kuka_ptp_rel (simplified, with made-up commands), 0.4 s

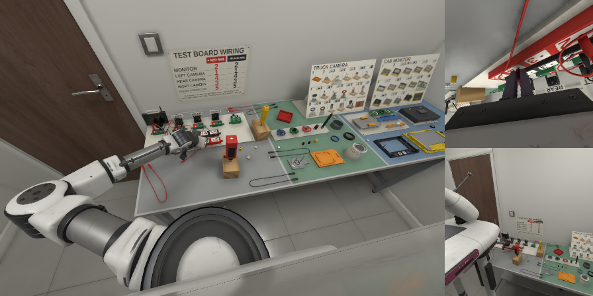R joints -67 88 110 119 -52 -36 -38, 771 -14 55, 58 -35 -74, 52 86 1, 8. Torso joints 669. Base. Head -11 52. Camera 242 -15 654, 60 -12 -79, -20 -98 0

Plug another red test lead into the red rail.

PTP_REL {A1 0.00, A2 -0.47, A3 0.26, A4 -0.19, A5 0.52, A6 0.03, A7 0.01}
GRIP(0.2)
